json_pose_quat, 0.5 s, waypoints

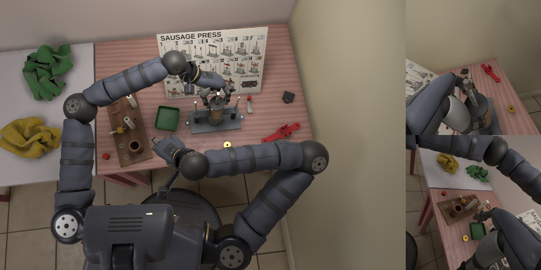R 301 -1 981, 0 0 -100, 54 84 0, 96, tips 15 -12 123, 24 106 124, 6 106 125, -10 40 66, -22 39 59. L 524 -124 954, -35 -20 -91, -43 90 -4, 46, tips 16 -17 124, 24 -78 126, 7 -78 125, -10 -43 56, -22 -41 51. Base. Camera 150 -136 1869, 26 4 -96, 15 -99 0
{"right": {"position": [0.301, -0.001, 0.981], "rotation": [0.001, 0.283, 0.959, -0.002], "gripper": 0.096, "thumb": [0.015, -0.012, 0.123], "index": [0.024, 0.106, 0.124], "middle": [0.006, 0.106, 0.125], "ring": [-0.010, 0.040, 0.066], "little": [-0.022, 0.039, 0.059]}, "left": {"position": [0.524, -0.124, 0.954], "rotation": [0.197, 0.212, -0.955, 0.062], "gripper": 0.046, "thumb": [0.016, -0.017, 0.124], "index": [0.024, -0.078, 0.126], "middle": [0.007, -0.078, 0.125], "ring": [-0.010, -0.043, 0.056], "little": [-0.022, -0.041, 0.051]}, "base": [0.000, 0.000, 0.000]}

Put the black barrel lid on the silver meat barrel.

{"right": {"position": [0.342, 0.059, 0.966], "rotation": [0.001, 0.264, 0.965, -0.002], "gripper": 0.054, "thumb": [0.015, 0.013, 0.124], "index": [0.024, 0.078, 0.126], "middle": [0.006, 0.081, 0.125], "little": [-0.021, 0.039, 0.059]}, "left": {"position": [0.524, -0.124, 0.952], "gripper": 0.057, "thumb": [0.016, -0.009, 0.124], "index": [0.024, -0.085, 0.126], "middle": [0.007, -0.085, 0.125], "ring": [-0.011, -0.042, 0.057], "little": [-0.021, -0.041, 0.052]}}
